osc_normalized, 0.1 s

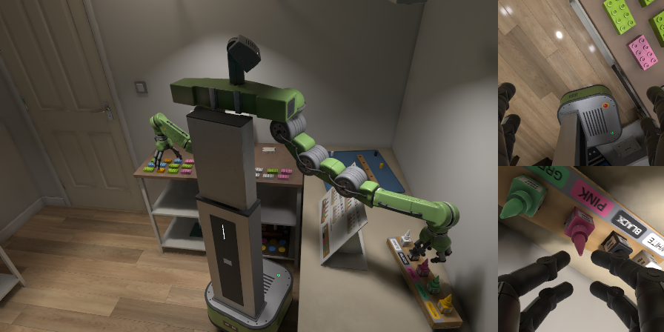R 19 -808 141, 28 -9 -95, 42 91 3, 20, tips 18 -18 146, 18 18 147, -18 17 146, -18 -17 146. L 76 542 162, 0 0 -100, 96 -30 0, 126, tips 18 74 147, 18 -74 147, -18 -74 147, -18 74 147. Base. Camera -972 -648 1061, 72 44 -54, 49 -87 -5

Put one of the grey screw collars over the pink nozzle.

[0.039, 0.031, 0.113, 0.000, 0.000, 0.000, 0.60, 0.000, -0.012, 0.000, 0.000, 0.009, 0.000, 0.000, 0.014, -0.001, 0.000, -0.014, 0.000, 0.000, 0.000, 0.000, 0.000, 0.000, 0.000, -1.00, 0.000, 0.000, 0.000, 0.000, 0.000, 0.000, 0.000, 0.000, 0.000, 0.000, 0.000, 0.000, 0.000, 0.000, 0.000]
